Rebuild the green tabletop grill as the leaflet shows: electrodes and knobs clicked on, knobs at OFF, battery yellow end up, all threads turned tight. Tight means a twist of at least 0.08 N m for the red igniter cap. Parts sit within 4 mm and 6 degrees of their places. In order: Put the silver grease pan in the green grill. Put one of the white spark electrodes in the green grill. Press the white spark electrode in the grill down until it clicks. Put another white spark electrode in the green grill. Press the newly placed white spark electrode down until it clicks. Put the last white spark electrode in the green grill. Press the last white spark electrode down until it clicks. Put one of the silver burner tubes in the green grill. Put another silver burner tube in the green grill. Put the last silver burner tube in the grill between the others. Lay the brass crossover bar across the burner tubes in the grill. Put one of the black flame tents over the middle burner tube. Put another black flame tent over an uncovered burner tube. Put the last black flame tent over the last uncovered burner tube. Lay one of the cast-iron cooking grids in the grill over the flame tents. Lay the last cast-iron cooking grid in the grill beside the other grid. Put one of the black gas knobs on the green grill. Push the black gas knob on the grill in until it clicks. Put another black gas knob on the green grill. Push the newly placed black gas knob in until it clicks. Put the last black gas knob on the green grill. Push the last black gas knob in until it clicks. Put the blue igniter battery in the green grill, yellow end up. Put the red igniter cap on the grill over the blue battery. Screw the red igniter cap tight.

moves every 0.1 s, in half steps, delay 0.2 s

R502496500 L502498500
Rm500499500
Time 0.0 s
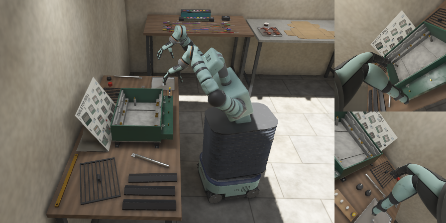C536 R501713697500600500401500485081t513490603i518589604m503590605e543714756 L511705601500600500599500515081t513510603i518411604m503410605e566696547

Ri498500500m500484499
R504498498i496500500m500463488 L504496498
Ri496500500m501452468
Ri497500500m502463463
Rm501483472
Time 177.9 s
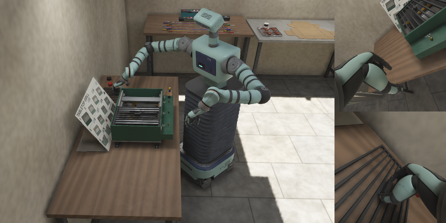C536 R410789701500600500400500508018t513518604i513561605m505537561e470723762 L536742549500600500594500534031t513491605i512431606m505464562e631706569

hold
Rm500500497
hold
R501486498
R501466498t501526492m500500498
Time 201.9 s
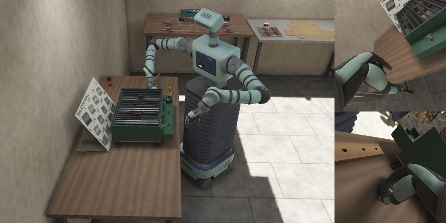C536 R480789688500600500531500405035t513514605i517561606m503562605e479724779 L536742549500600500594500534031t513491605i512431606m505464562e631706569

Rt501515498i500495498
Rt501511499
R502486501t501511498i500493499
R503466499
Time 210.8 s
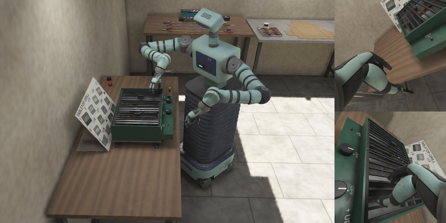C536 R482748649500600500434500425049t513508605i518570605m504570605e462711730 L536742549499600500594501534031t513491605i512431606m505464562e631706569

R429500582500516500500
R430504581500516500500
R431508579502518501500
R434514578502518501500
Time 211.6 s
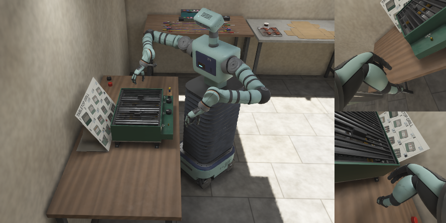C536 R451752684501600500417501444049t513508605i518570605m504570605e471701770 L536742549499600500594500534031t513491605i512431606m505464562e631706569

R435528577500516500500
R435526577499516502500
R432526577501516503500
R434526578502516501500
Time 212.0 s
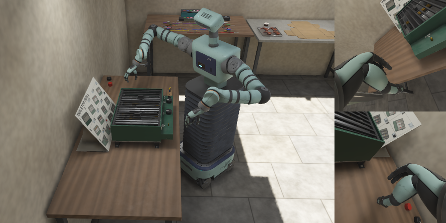C536 R436759700501600500411501454049t513508605i518570605m504570605e478695780 L536742549500600500594500534031t513491605i512431606m505464562e631706569

R435526577500518500500
R436528575500518500500
R435528577502516501500
R435526577501516503500
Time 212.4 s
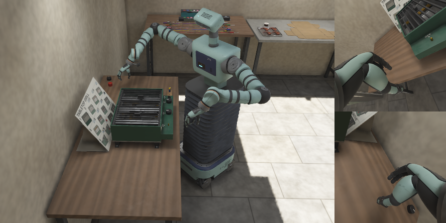C536 R421766717501600500406501466049t513508605i518570605m504570605e481693783 L536742549500600500594500534031t513491605i512431606m505464562e631706569

R435526577501516503500
R435528577502516501500
R434526574500516500500
R434526574500516500500
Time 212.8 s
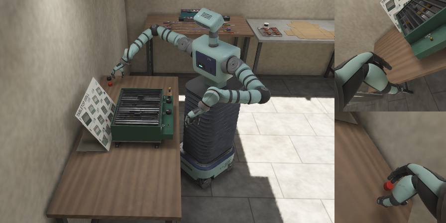C536 R406772734501600500403501477049t513508605i518570605m504570605e481696783 L536742549500600500594500534031t513491605i512431606m505464562e631706569

R434528574502516501500
R438526572501516503500
R443524565501514503500
R455520550502512501500
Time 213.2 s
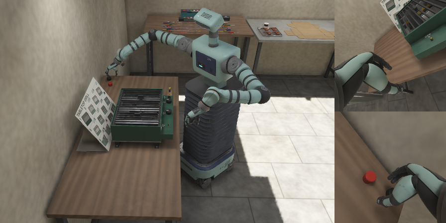C536 R392779751501600500401501489049t513508605i518570605m504570605e478705781 L536742549500600500594500534031t513491605i512431606m505464562e631706569

R472514532500508500500
R488506514
R498500503
hold
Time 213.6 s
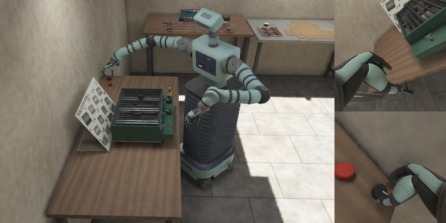C536 R383783761501600500400501497049t513508605i518570605m504570605e475714775 L536742549500600500594500534031t513491605i512431606m505464562e631706569

hold
hold
hold
R502496497
R505494496
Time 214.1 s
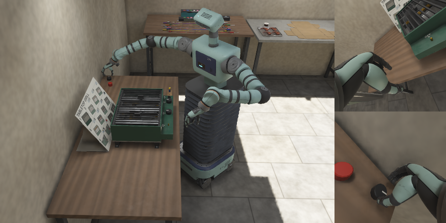C536 R382783761501600500400501497049t513508605i518570605m504570605e474715774 L536742549500600500594500534031t513491605i512431606m505464562e631706569

R505494496
hold
hold
hold
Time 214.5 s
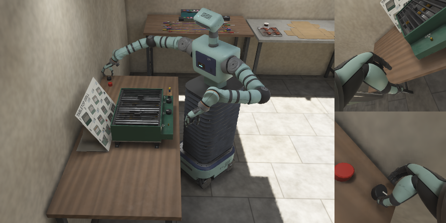C536 R383783761501600500400501497049t513508605i518570605m504570605e474715775 L536742549500600500594500534031t513491605i512431606m505464562e631706569

R506502502502506501500
R508508503501510503500
R506514502
R504518501500502500500
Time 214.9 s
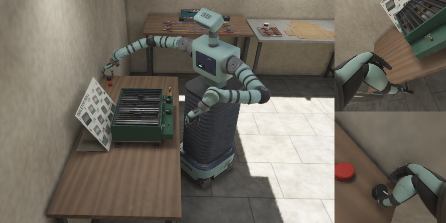C536 R383784761500600500400500499049t513508605i518570605m504570605e475715775 L536742549500600500594500534031t513491605i512431606m505464562e631706569

R503520499
R502516501
R503508502
hold
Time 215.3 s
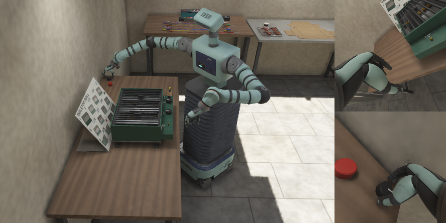C536 R383789761500600500400500501049t513508605i518570605m504570605e474717774 L536742549500600500594500534031t513491605i512431606m505464562e631706569

R503496499
hold
Rt500503500i500497500m500497500
Rt500505500i500495500m500495500
Ri500495500m500495500
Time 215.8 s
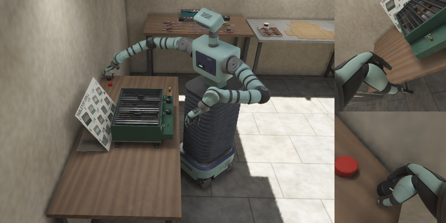C536 R383790761500600500400500501049t513508605i518570605m504570605e474718773 L536742549500600500594500534031t513491605i512431606m505464562e631706569

Rt500505500i500495500m500495500
Rt500504500i500495500m500495500
Rt500504500i500495500m500495500
Rt500504500i500495500m500495500
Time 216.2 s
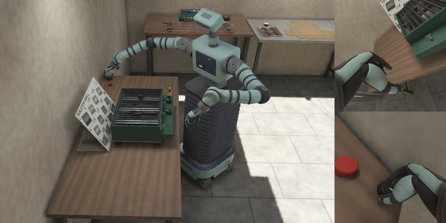C536 R383790761500600500400500501038t513514605i518564605m504564605e474718773 L536742549500600500594500534031t513491605i512431606m505464562e631706569

Rt500499500i500495500m500500499
Rt500504499i500498499m500499499
Rt501511498i500495499m500497499
Rt501519496i500492498m500494499
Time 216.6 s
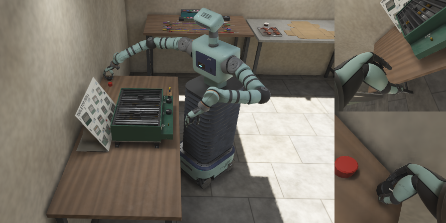C536 R383790761500600500400500501034t513514605i518560605m504561605e474718773 L536742549500600500594500534031t513491605i512431606m505464562e631706569

Rt501515497i500493498m500495499
R503492499t501514497i499491498m500494498
R504476498m500493498
R509460489500498500500t501514497e501466510
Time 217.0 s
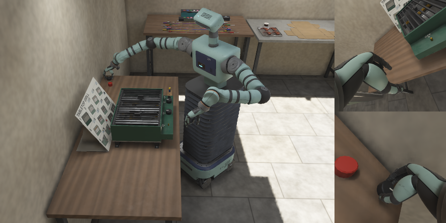C536 R383790761500600500400500501031t513517604i518560605m503561605e474718773 L536742549500600500594500534031t513491605i512431606m505464562e631706569

R528456465500492500500t501515497
R545458439500486500500t501516497i500490498
R555460424500482500500
R559460414498480499500
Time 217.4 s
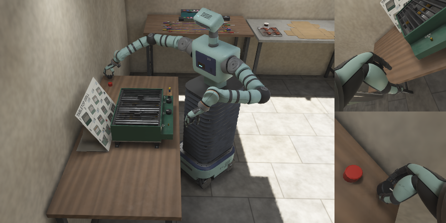C536 R387782755500600501400500497031t513516604i517560605m503560605e475711777 L536742549500600500594500534031t513491605i512431606m505464562e631706569

R561460411498480499500
R561460411498480499500
R561458411498480499500
R561458411498480499500
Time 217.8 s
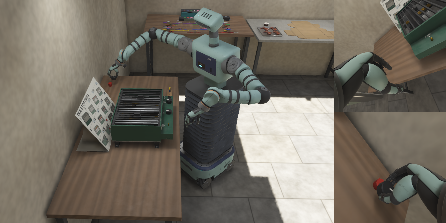C536 R399775737499600501401499483031t513516604i518560605m503560605e478702781 L536742549500600500594500534031t513491605i512431606m505464562e631706569

R561458411498480499500
R560458413500480500500
R560460413500480500500
R560460413498478499500
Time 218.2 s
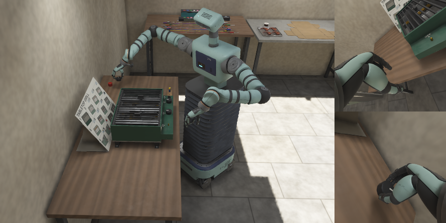C536 R412766718499600500405499469031t513516604i518560605m503560605e479697781 L536742549500600500594500534031t513491605i512431606m505464562e631706569

R560460413499478497500
R560460413498480499500
R560458413500480500500
R562460414500480500500
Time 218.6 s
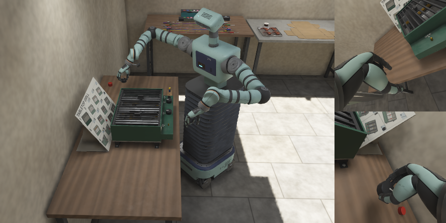C536 R425758699500600500411500454031t513516604i518560605m503560605e476698777 L536742549500600500594500534031t513491605i512431606m505464562e631706569

R561460415498480499500e470514447
R559462414498480499500
R560466413500480500500
R561468411500480500500
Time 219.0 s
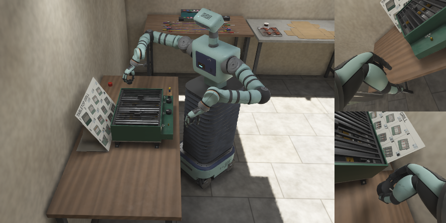C536 R438750679499600500419500442031t513516604i518560605m503560605e470702769 L536742549500600500594500534031t513491605i512431606m505464562e631707569

R561474411498480499500
R563480412498480499500
R563484412498478499500
R562486409500478500500t500516496m501493498
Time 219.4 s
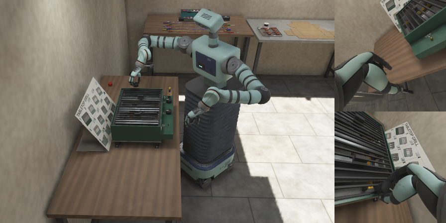C536 R451744659500600500429500430031t513516604i518560605m503560605e464705753 L536742549500600500594500534031t513491605i512431606m505464562e631707569

R561492411500480500500
R564494410497480501500
R564496410497478501500
R563500412498478499500
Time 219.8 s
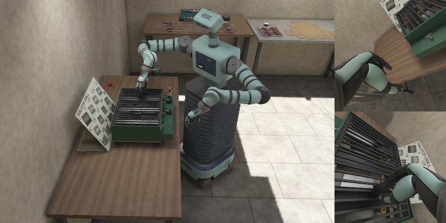C536 R465742639500600501441500419031t512516604i518560605m504560605e462708733 L536742549500600500594500534031t513491605i512431606m505464562e631707569

R563502412498480499500
R561502411497480501500
R561502411497480501500
R560502413497480501500
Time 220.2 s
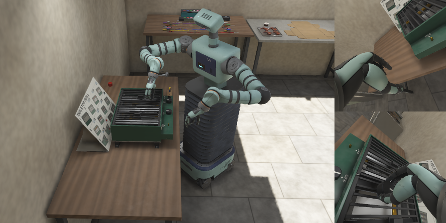C536 R477743621500600500453500412031t512516604i518560605m504560605e465710712 L536742549500600500594500534031t513491605i512431606m505464562e631707569

R560504413498478499500
R560506413498478499500
R559510414497480501500
R557516418497482501500
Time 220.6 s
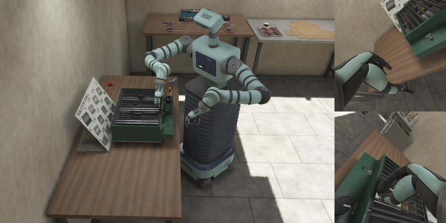C536 R492744599500600501470501405031t512516604i518560605m504560605e473712693 L536742549500600500594500534031t513491605i512431606m505464562e631707569

R546530434497484501500
R530544455497488501500
R513548480
R502542497
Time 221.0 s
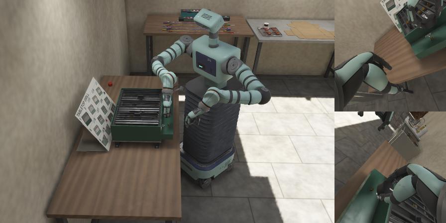C536 R504750582499600501483501402031t512516604i518560605m504560605e487713677 L536742548500600500594500534031t513491605i512431606m505464562e631707569

R498524503
hold
Rt502517497
hold
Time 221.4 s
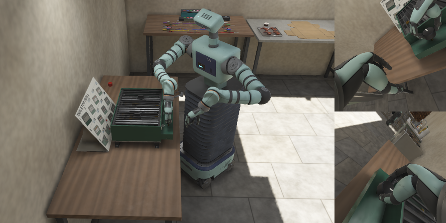C536 R505758580500600500484500401031t512516604i518560605m504560605e490718675 L536742549500600500594500534031t513491605i512431606m505464562e631707569

hold
hold
R498498506
R497498508
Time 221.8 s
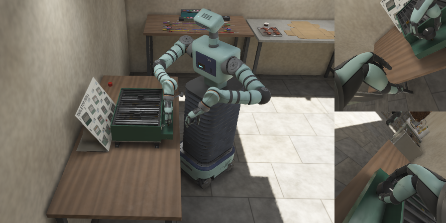C536 R505758580499600500484500401031t513516605i518560605m504560605e490718675 L536742549500600500594500534031t513491605i512431606m505464562e631707569

hold
hold
R503504502
R506512502500502500500t501513497i499492498m500494498
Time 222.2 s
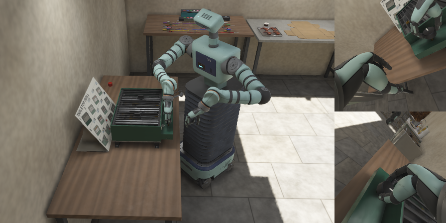C536 R504758580500600500484500401031t513516605i518560605m504560605e490719676 L536742549500600500594500534031t513491605i512431606m505464562e631707569

R505516503t501511498i499494499m500495499
R502516504t501509498i499495499
R499516504t501508499i500496500m500496499
R499514504t500507499
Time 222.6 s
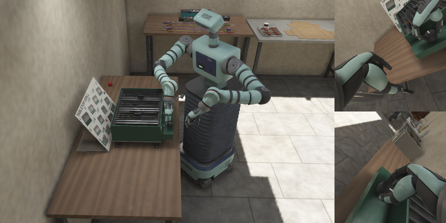C536 R505761580500600500483500401032t513516605i517560605m503560605e490720676 L536742549500600500594500534031t513491605i512431606m505464562e631707569

R501506503t500507499i500497499
Rt500506499m501497499
hold
Rt499506499
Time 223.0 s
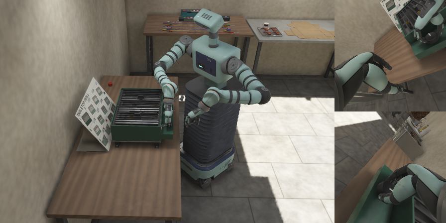C536 R505764580500600500483500402032t513515605i518560605m503560605e491722676 L536742549500600500594500534031t513491605i512431606m505464562e631707569

Rt500504500i500498500m500498500
Rt500502500i500499500m500499500
Rt500499500i500501500m500501500
Ri500501500m500501500
R501492503t500498500i500502500m500502500
R502484504t500498500i500503500m500503500
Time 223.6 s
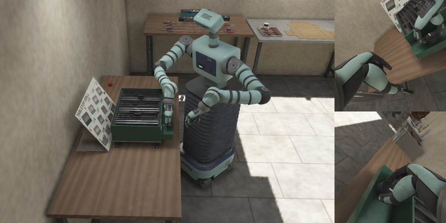C536 R505764580500600500483500402034t513514605i518561605m504561605e491722676 L536742549500600500594500534031t513491605i512431606m505464562e631707569

R501476506499502502500t500495500i500506500m500507500
R504474508500512500500t500495500i500507500m500507500
R508480513500526500500
R518490524500550500500
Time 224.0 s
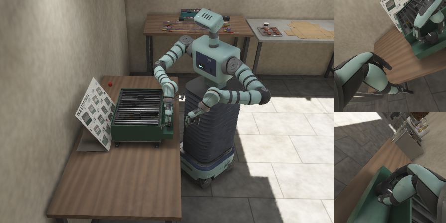C536 R505762580499600500482499402040t513512605i518564605m504565605e490721676 L536742549500600500594500534031t513491605i512431606m505464562e631707569

R523496530499568497500
R520502525498558499500i500501500
R513506516500536500500
R506512509502518501500
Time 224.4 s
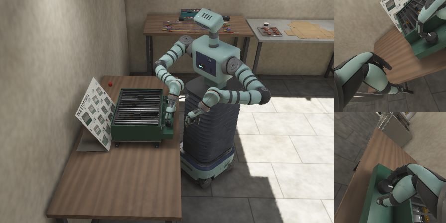C536 R508760584500600500450500413049t513508605i518569605m504570605e492720675 L536742549500600500594500534031t513491605i512431606m505464562e631707569

R501516506
R501520506501500498500e506504499
R499526504t500501500m499500501
Rm499499501
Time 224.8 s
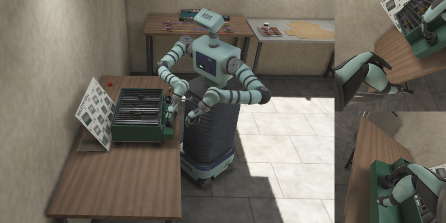C536 R510761586499600499435498424050t513508605i518570605m504571605e494720673 L536742549499600500594501534031t513491605i512431606m505464562e631707569

Ri500499501
R498514503
R498504503m499498502
R499494504
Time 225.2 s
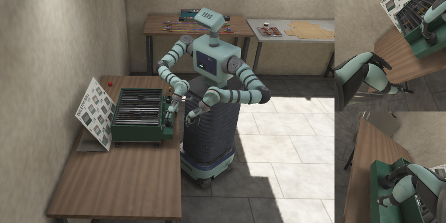C536 R510761586498600497436497423050t513509605i518571605m504571604e494720673 L537742549499600500594501534031t513491605i512431606m505464562e630707569

R499488504
R499488504
R502490504
Rm500501500
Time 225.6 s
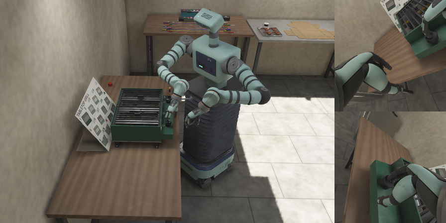C536 R510760586500600499436499423048t513509605i518570606m503569606e494719673 L536742548500600500594500534031t513491605i512431606m505464562e630707569

hold
hold
R501502503
R499508504
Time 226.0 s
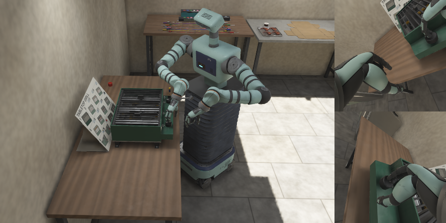C536 R510760586500600500436500423049t513509605i518570606m503570606e494719673 L536742549499600500594501534031t513491605i512431606m505464562e631706569

R499512504
R502516504
R502524504
R501532503m501500500
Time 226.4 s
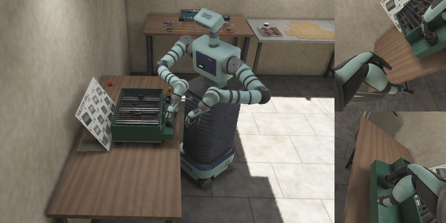C536 R510761586500600499436500423048t513509605i518570606m503570605e494719673 L536742549499600500594501534031t513491605i512431606m505464562e631706569

R499532502
R498528503i500499500m501499501
R498516503i500499500
R499502502
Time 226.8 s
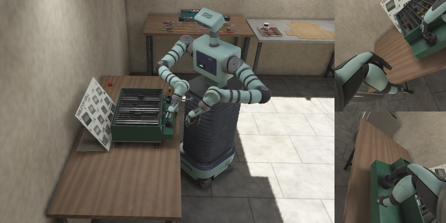C536 R510761586498600497436496423050t513509605i518571605m503571604e494720673 L537742549499600500594501534031t513491605i512431606m505464562e630707569

R501492503
R502486504m501500502
R501484506
Rm499500500
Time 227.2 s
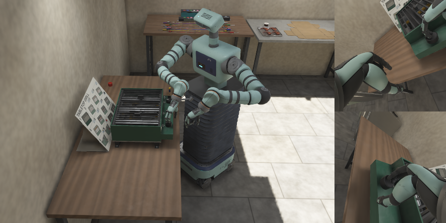C536 R510761586500600499436499423048t513509605i518570605m504570605e494720673 L536742548500600500594500534031t513491605i512431606m505464562e630707569

Rm499500499
hold
R501494503
R501476503
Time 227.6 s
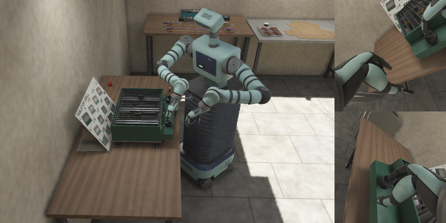C536 R510759586500600500436500423049t513509605i518570605m503570606e494719673 L536742549499600500594501534031t513491605i512431606m505464562e631706569

R498458506
R486454517
R466458533500498500500
R444466552500496500500
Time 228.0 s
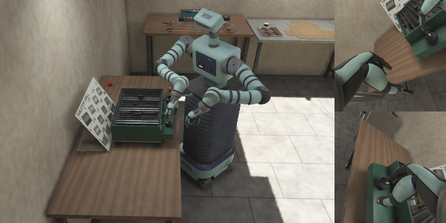C536 R510755586500600500436500423049t513509605i518570605m503570605e493717673 L536742549500600500594500534031t513491605i512431606m505464562e631706569

R428474565500496500500e436492561
R421482572502496501500
R420486574502494501500
R420490574501494498500
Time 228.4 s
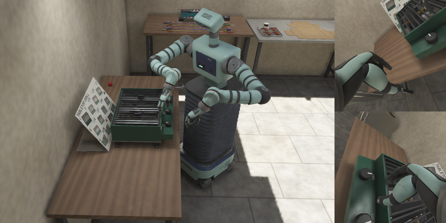C536 R497747598500600499438499422049t513509605i518570605m503570605e482715683 L536742549499600500594500534031t513491605i512431606m505464562e631706569

R418490573501496498500
R418490573500496500500
R420492574502496501500
R420492574502496501500
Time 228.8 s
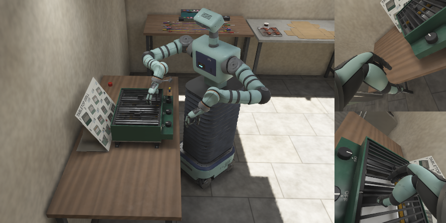C536 R479745613500600499441500419049t513509605i518570605m503570605e470715701 L536742549499600500594501534031t513491605i512431606m505464562e631706569

R419490571500494500500
R419490571500494500500
R420490574500496500500
R420490574502496501500
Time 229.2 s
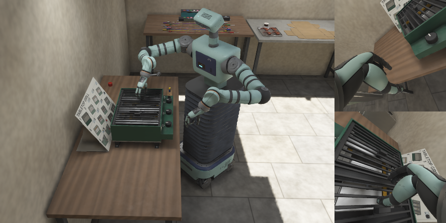C536 R461744629500600499444499417049t513509605i518570605m503570605e464715719 L536742549499600500594501534031t513491605i512431606m505464562e631706569

R421490572502496501500
R423490569500496500500
R429492564500496500500
R445494550
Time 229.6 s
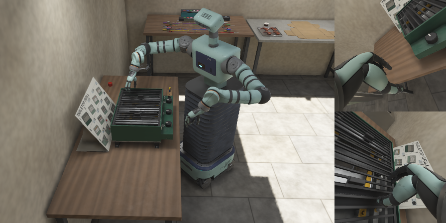C536 R443742645500600500447500415049t513509605i518570605m503570605e462714736 L536742549499600500594501534031t513491605i512431606m505464562e631706569

R462494535502498501500
R481494518
R497496505500500500500
hold
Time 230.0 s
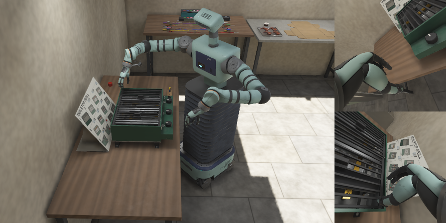C536 R432742654500600500449500414049t513509605i518570605m503570605e463713744 L536742549500600500594500534031t513491605i512431606m505464562e631706569

hold
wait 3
R503498499
hold
hold
